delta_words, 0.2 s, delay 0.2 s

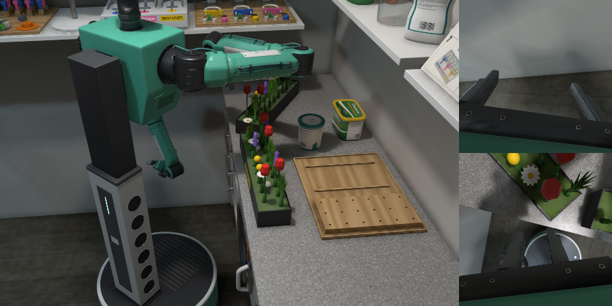R -14 811 1706, 28 95 13, 48 -3 -88, 34. L -397 1353 1865, -54 44 72, 75 64 16, 110. Base. Camera 1939, -1 56 83, 100 2 0

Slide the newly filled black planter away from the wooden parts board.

R right 5 down 91 near 29 tipaway 1 cw 11 tipleft 1 L near 1 B500500500
